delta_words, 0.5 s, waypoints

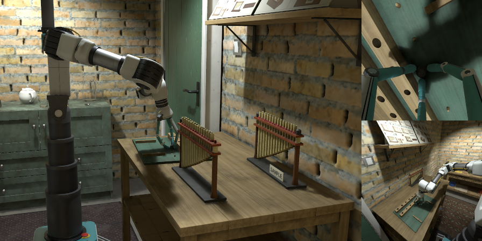R -40 505 1844, 22 97 7, -74 11 67, 25, tips 0 -19 199, 17 9 200, -16 10 200. Base. Camera 1333, 0 20 98, 100 -1 0

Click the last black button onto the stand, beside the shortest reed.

R right 0 close 24t500508498i489494497m511494497 B500500500
